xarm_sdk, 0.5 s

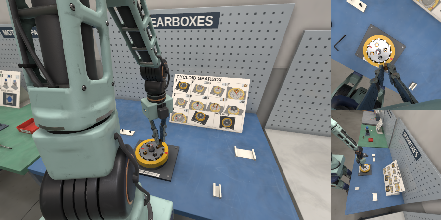R 347 14 160, 0 -1 -100, 74 -67 0, 14. Base. Camera -72 -148 584, 80 25 -54, 28 -96 -3
arm.set_servo_cartesian([347.5, 13.8, 160.2, 179.8, 0.3, 47.6])
arm.set_gripper_position(84)
base.move(0.0, 0.0, 0.0)

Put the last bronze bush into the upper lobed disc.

arm.set_servo_cartesian([344.2, 39.8, 133.4, 180.0, -0.2, 46.6])
arm.set_gripper_position(42)
base.move(0.0, 0.3, 0.0)
